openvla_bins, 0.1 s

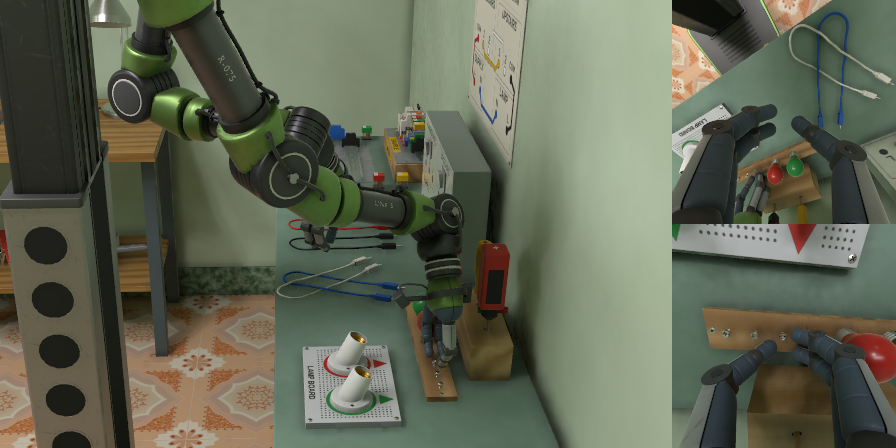R 176 222 1600, -2 89 46, -22 -45 86, 15, tips 0 -17 145, 12 16 147, -12 16 147. L -20 28 1725, -2 91 42, 53 -35 77, 16, tips 0 17 145, 12 -16 147, -12 -16 147. Base. Camera 906, 1 -91 -42

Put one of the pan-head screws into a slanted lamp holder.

128 129 129 128 128 128 32 128 128 128 128 128 128 128 128 128 128 128 128 128 128 128 32 128 128 128 128 128 128 128 128 128 128 128 128
